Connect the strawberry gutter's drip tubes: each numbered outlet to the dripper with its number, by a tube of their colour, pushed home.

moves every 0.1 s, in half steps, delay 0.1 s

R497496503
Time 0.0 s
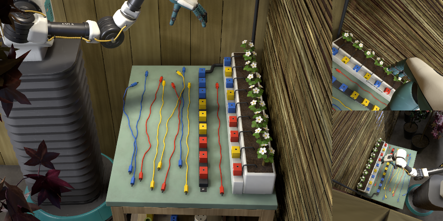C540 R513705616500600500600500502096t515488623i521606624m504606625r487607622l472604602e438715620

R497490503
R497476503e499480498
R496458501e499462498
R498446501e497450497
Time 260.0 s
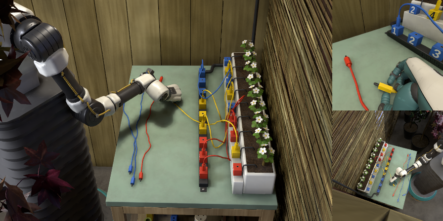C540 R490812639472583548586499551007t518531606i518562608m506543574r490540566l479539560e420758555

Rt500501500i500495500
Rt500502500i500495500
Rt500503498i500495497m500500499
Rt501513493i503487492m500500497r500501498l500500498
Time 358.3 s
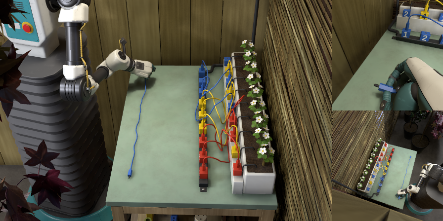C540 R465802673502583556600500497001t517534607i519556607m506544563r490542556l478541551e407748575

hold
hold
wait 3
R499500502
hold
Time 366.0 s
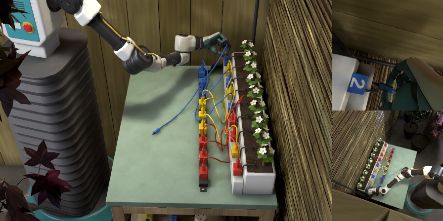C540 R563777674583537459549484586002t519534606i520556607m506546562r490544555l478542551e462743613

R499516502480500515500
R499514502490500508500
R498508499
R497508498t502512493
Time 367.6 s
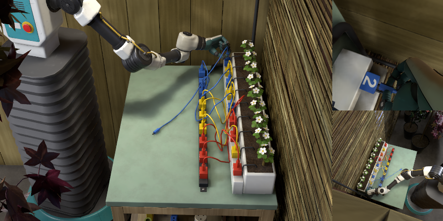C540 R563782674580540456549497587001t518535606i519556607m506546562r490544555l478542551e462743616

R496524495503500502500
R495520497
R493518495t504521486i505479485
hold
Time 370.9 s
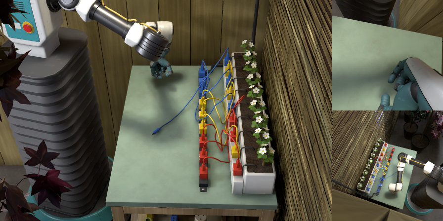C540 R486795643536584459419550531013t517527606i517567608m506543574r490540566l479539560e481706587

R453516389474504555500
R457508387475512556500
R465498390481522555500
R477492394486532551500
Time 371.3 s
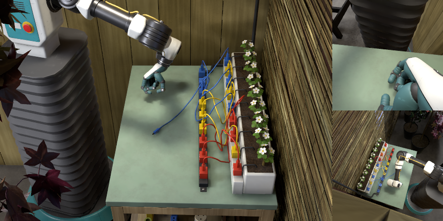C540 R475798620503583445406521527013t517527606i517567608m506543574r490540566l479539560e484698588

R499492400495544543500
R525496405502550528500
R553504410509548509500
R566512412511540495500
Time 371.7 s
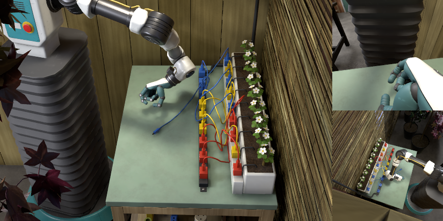C540 R475798600466578448415498553013t517527606i517567608m506543574r490540566l479539560e485693588

R558514428507526490500
R537510450502514490500
R517502475500504493500
hold
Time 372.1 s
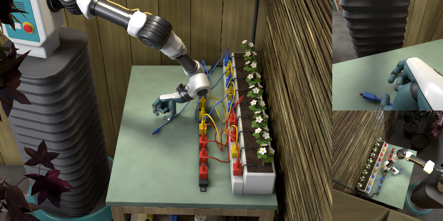C540 R485801587462583459425499567013t517527606i517567608m506543574r490540566l479539560e483696585

hold
hold
hold
hold
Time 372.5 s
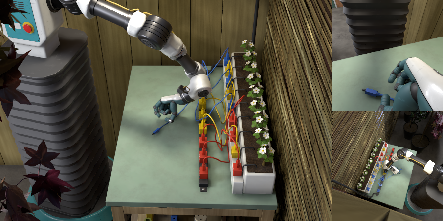C540 R486801587463583458425500566013t517527606i517567608m506543574r490540566l479539560e483696585

R498494503
hold
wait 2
R492502494
R483512483500498500500
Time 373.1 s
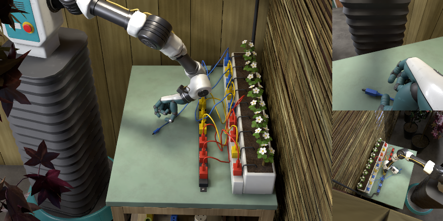C540 R485802587463583458425500566013t517527606i517567608m506543574r490540566l479539560e483696584

R471526472500496500500
R467536467500496500500
R474538474
R483532486
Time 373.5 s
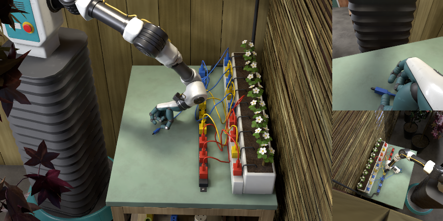C540 R480809581464583458424500565013t517527606i517567608m506543574r490540566l479539560e477703579

R492522497498498499500
R496512502
hold
hold
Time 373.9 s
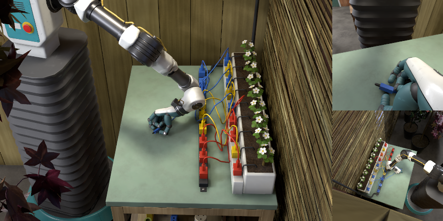C540 R480812580464583457423500564013t517527606i517567608m506543574r490540566l479539560e475708577

Rt500505500i501495500
hold
Ri500495500
Ri500495500
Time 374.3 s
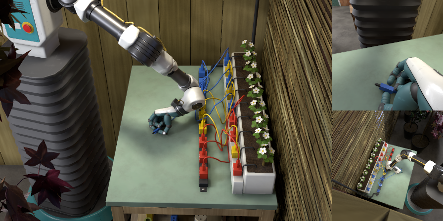C540 R480812580464583457423500564007t518531606i518562608m506543574r490540566l479539560e475708577

Rt500501500i500495500
Rt500502500i501495500
Rt501502499i501496498
Rt501512494i502488493m500500498r500501498l500501498
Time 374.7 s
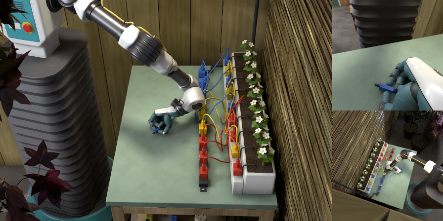C540 R480812580464583457423500564004t518532606i519558608m506543574r490540566l479539560e475708577

Rt502521488i504481487m500500497r500500497l500500497
Rt503523486i505480486m500500497r500500497l501500497
Rm500500497r500500497l501500497
R497494500t503522487i504480487m500500497r500500497
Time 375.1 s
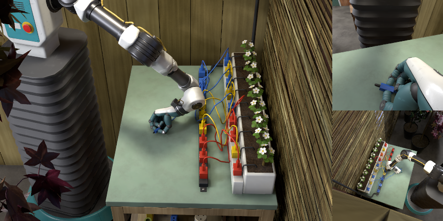C540 R480812580465583457423500564000t517535605i519556606m506543570r490540562l479539556e475708577

R499490502m500500497r500500497l500500498
R502478504m500500497r500500497l500500498
R505468511t503518489i503483489m500500497l500501498
R512456521500500500500t503514492i503487492m500500497r500501497l500501498
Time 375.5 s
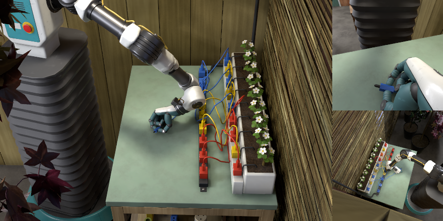C540 R480810581464583457423500564000t516535606i519556607m507543566r490540559l479540553e477704578

R518450530t502509495i501490495m500500497l500501498
R521454529t502510495r500501498l500501498
R514466522m500501498r500501499
R506480512
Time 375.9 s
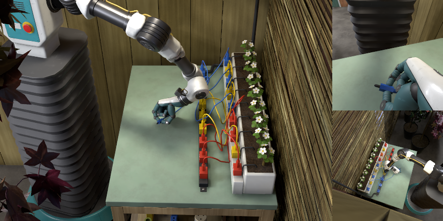C540 R484802586464583457423500564001t517534606i519556607m507544563r490541556l478541551e483695584

hold
Rm500501500r499502499l500501500
hold
hold
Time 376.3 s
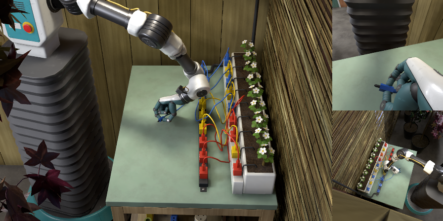C540 R485802586464583457423500564002t517534606i519556607m507545562r490543556l478542551e483695585

R492490519493496500500
R486486537486492500500
R478484556475482497500
R473484559465474490500
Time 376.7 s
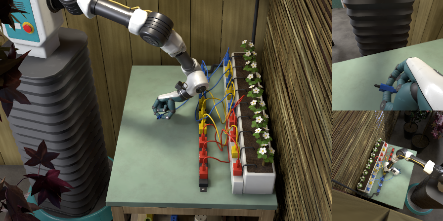C540 R483800591467579448420506559002t517534606i519556607m507545562r490543556l478542551e485693587

R477490554462468478500
R485494546464468468500t502513492i502488493
R494500540471470458500t502515491i503486492
R500502542481472450500t503518489i502484490
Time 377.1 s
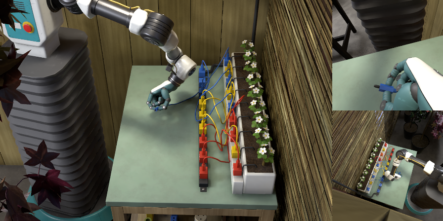C540 R481799600495567426413534536001t516535606i521556607m507545562r490543556l478542551e484697587

R503502548491478443500t503515491i500487492
R504498557501484440500t504517490i502485490
R505492562511492439500t504515492i502487492
R504488564517498441500t504517490i502485490
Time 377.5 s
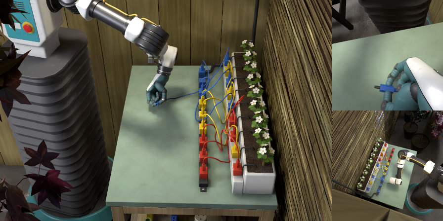C540 R483799611529561426430566527001t515535606i519556607m507545563r490543556l478542551e479703582

R504484561522504444500t505519488i503483489
R501480562526510445500t505521486i504481487
R504476557529514447500t505522485i504480486
R505474552533518450500t505522486
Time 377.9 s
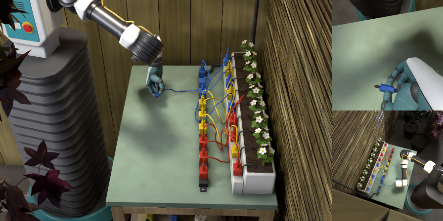C540 R484795623547558434461581543000t516535606i519556607m507545563r490543556l478542551e473710577

R508472545534522451500
R510470541535524454500
R514470536538524456500
R519470535540524457500
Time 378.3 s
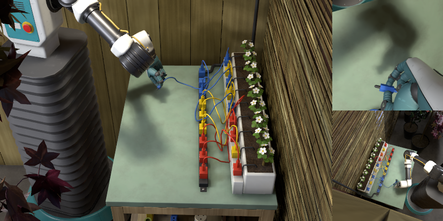C540 R487790631555558440495574567000t516535606i519556607m507545563r490543556l478542551e464717571

R524472529539524459500
R528472529539524459500
R534472528540520457500
R538474529541516455500
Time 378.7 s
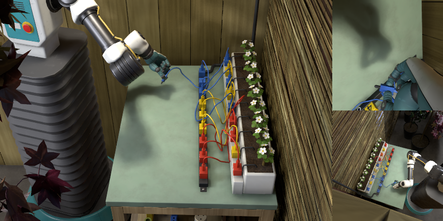C540 R493785637562557446526551582000t516535606i519556607m507545563r490543556l478542551e455724567

R547476530542510454500
R554482535541504455500
R566494541538494456500
R578508545533486460500
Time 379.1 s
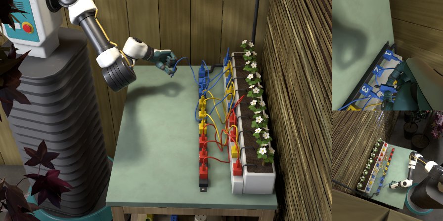C540 R504781644576550458539516591000t516535606i519556607m507545563r490543556l478542551e450728567

R590526539523478467500
R593536528512476476500
R578534513503480485500
R555524505499488492500
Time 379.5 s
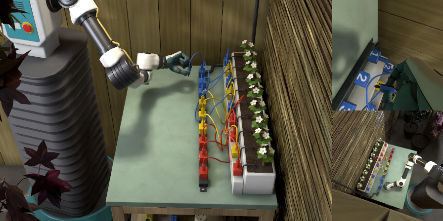C540 R522787650588539475528499596000t516535606i519556607m507545563r490543556l478542551e455729572

R528510502
R509502501498498499500t505518489i504483490
Rt504514492i502487493m500501499r500501499l500500499
Rt504510494i502491495
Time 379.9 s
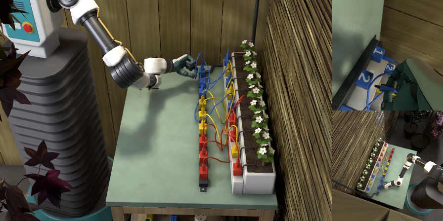C540 R526789650590538477525500597001t516535606i519556607m506545562r490543555l478542551e456729573

Rt503510494m500500499
Rm500499500
hold
R500498503
Rm500500501r500499501l501500501
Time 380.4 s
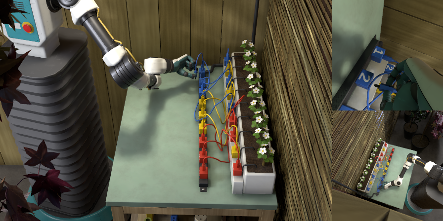C540 R526789650590538477525500597001t517535606i520556607m507545562r490544555l478542550e456729573

hold
R498498503
hold
hold
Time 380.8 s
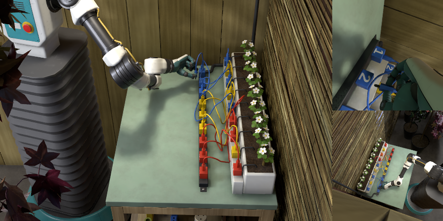C540 R526789650590538477525500597001t517535606i520556607m506545563r490543556l478542551e456729573

R503498502502500501500
R508500503504500501500
R515502503508500499500
R520504507512500496500
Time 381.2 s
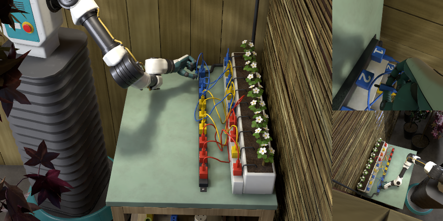C540 R527790650590538478525497597001t517535606i520556607m506545563r490543556l478542551e457729573

R524504507513500495500
R523504506512500496500
R517504504511500498500
R512502504
